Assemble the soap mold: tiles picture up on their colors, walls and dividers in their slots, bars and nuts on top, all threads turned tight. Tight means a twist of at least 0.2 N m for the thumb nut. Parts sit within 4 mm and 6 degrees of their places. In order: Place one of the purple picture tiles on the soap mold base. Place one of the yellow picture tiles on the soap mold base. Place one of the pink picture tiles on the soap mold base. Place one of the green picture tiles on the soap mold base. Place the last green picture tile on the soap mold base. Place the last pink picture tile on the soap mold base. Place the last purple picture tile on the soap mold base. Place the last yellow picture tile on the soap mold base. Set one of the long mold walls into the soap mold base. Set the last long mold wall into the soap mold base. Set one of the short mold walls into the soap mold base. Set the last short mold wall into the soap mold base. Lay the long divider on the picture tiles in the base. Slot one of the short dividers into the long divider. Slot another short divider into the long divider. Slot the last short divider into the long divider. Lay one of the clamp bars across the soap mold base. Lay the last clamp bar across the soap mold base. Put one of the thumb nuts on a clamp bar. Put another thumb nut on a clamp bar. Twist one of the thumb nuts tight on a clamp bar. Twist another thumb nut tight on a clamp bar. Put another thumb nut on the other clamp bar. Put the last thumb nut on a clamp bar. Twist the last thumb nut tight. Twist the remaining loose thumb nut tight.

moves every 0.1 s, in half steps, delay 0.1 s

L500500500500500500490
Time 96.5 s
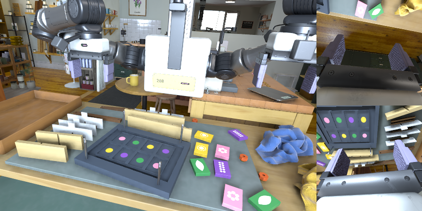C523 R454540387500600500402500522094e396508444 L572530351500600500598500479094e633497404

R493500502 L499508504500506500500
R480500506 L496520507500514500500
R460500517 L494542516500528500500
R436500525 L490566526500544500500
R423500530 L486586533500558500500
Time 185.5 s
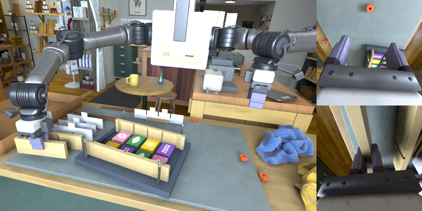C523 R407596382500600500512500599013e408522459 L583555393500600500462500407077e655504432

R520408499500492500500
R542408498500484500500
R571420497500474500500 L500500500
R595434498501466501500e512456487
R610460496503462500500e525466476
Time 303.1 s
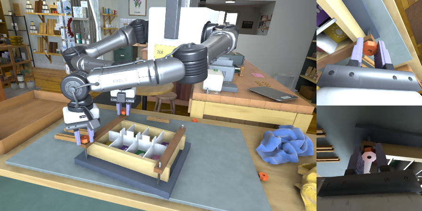C523 R469589430500600500597500475026e405545480 L447588376500600500404500471026e526525390

R500500500500604500500 L503500497500604500500
R500500500500604500500 L503500497500604500500
R500500500500602500500 L503500497500602500500e503494497
R500500500500602500500 L503500497500602500500
R500500500500604500500 L501500499500604500500
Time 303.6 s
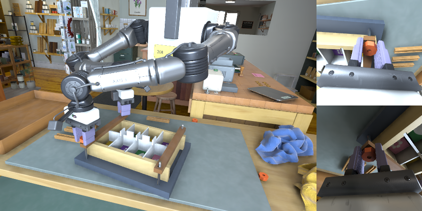C523 R469589430500600500533500406026e408553483 L448588376500600500423500564026e526524389

R500500500500596500500 L501500499500596500500
R500500500500560500500 L501500499500560500500
hold
hold
R500500500500500500500 L500500500500500500500
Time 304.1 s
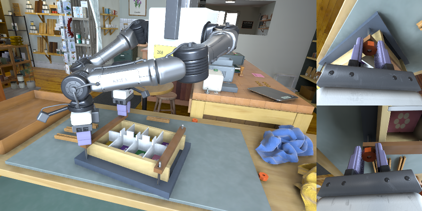C523 R469589430500600500478500402026e410558484 L448588376500600500469500595026e526525389

hold
R500500500500500500510 L500500500500500500510
hold
hold
hold
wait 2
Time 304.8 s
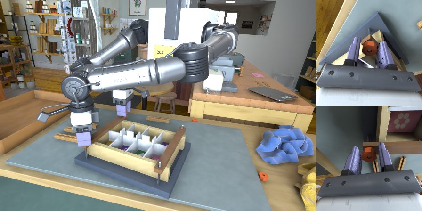C523 R469589430500600500478500402036e410558484 L448588376500600500469500595036e526525389

R500500500500492500500 L500500500500492500500
R500500500500456500500 L500500500500456500500e500494500
R500500500500418500500 L500500500500418500500
R499500499500400500500 L499500499500400500500
R500500500500398500500 L500502500500398500500e500498500
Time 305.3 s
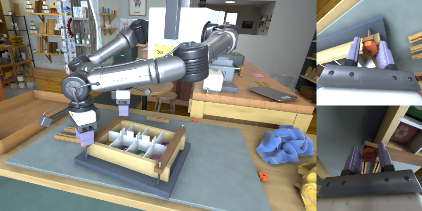C523 R469589430500600500530500404036e408553483 L448588376500600500425500567036e526525389

R500498500500398500500 L500500500500398500500
R500498500500396500500e488464489 L500498500500398500500
R500500500500396500500 L500500500500396500500
R500500500500398500500 L500500500500396500500
R500500500500398500500 L500500500500396500500
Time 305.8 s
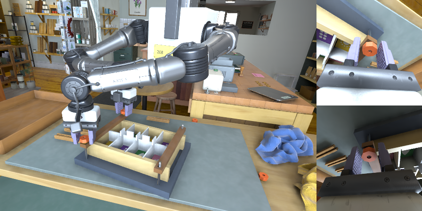C523 R469589430500600500596500471036e405544480 L448588376500600500403500475036e526525389

R500500500500396500500 L500500500500396500500e500498500
R500500500500396500500 L500500500500398500500
R500498500500398500500 L500498500500398500500
R500500500500398500500 L500500500500396500500e500500500
R500500500500396500500 L500500500500396500500
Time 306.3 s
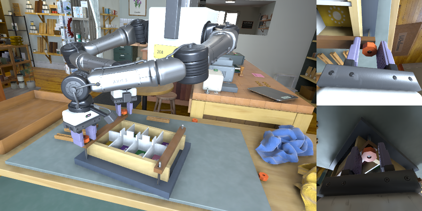C523 R469589430500600500577500564036e403537478 L448588376500600500467500406036e527526389

R500500500500396500500 L500500500500398500500
R500500500500398500500 L500500500500398500500e500500500
R500500500500398500500 L500500500500396500500
R500500500500396500500 L500500500500396500500
R500498500500396500500e498470490 L500500500500398500500
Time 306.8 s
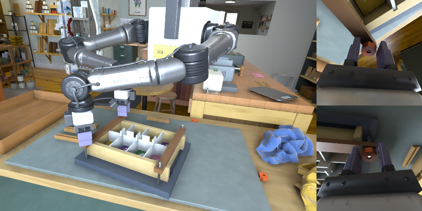C523 R469589430500600500490500599036e403531476 L448588376500600500560500420036e527526390

R500500500500398500500 L500500500500398500500e500500500
R500500500500398500500 L500500500500396500500
R500498500500398500500 L500500500500396500500
R500500500500396500500 L501502501500398500500e503500500
R500500500500396500500 L500500500500398500500
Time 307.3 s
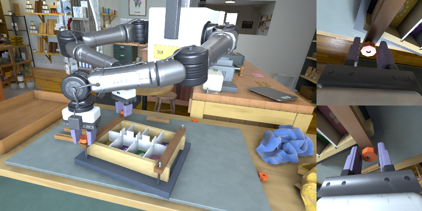C523 R469589430500600499412500547036e402524474 L448589376500600500600500505036e527527390

R500500500500396500500 L499498499500396500500
R500500500500398500500 L500500500500396500500e503500500
R500500500501398501500 L501500501500396500500
R500500500499404501500 L501500499499404501500
R500500500500440500500 L500500500500440500500
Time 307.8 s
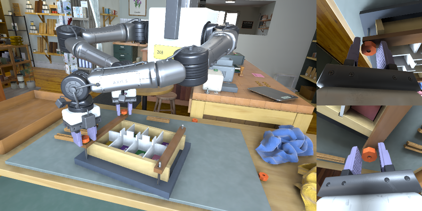C523 R469589430500600499411500455036e403519472 L448588376500600500553500585036e527528390

R500500500500480500500
hold
R500500500500500500481 L500500500499500501481
hold
hold
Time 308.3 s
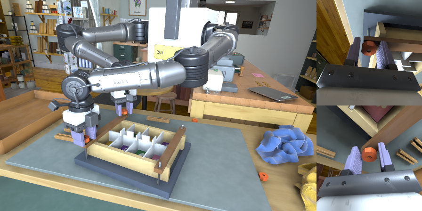C523 R469589430500600500416500446036e403519472 L448588376500600500545500590036e527528390

hold
hold
hold
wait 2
R500500500500542500500 L501500501501546499500
R500500500500582500500e500508503 L501500501501594499500e497494500
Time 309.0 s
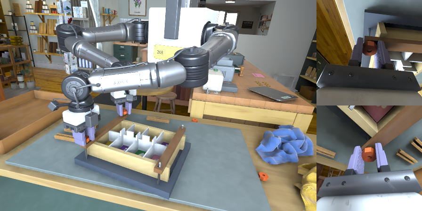C523 R469589430500600500413500450026e403519472 L448588376500600500549501587026e527528390

R500500500500596500500 L501500501501608499500
R500500500500598500500 L501500501501610499500
R500500500500598500500 L501500501501610499500e497494500
R500500500500598500500 L503500503499610499500
R500500500500598500500 L503500503499610499500
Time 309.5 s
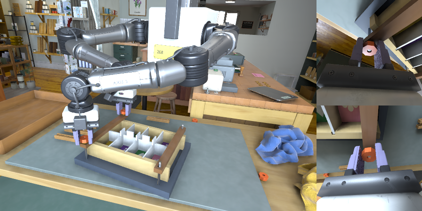C523 R469589430500600500408500538026e403524473 L447588375499600500600501505026e527527390

R500500500500598500500 L503500503499610499500
R500500500500598500500 L503500503499610499500e499492499
R500500500500598500500 L504500501499610499500
R500500500499598499500 L504500501499610499500
R500500500499598499500 L504500501499610499500e501494499
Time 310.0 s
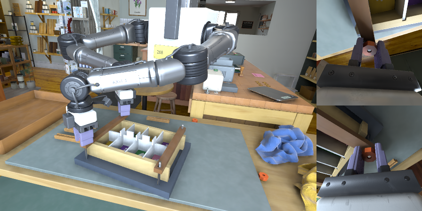C523 R469589430500600500476500597026e403530475 L447588376500600500555500416026e526527390

R500500500499598499500 L504500501500610500500
R500500500499598499500e498514509 L506500500500608500500
R500500500499598499500 L506500500500588500500
R500500500499596499500 L506500500499568501500
R500500500499580499500 L506500500500560500500
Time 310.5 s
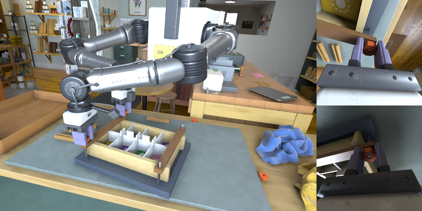C523 R469589430500600500563500578026e403536477 L447589376500600500467500406027e526526390

R500500500499560499500 L506500500500556500500e503494497
R500500500499542499500 L506500500500544500500
R500500500500498500500 L500500500500498500500
hold
hold
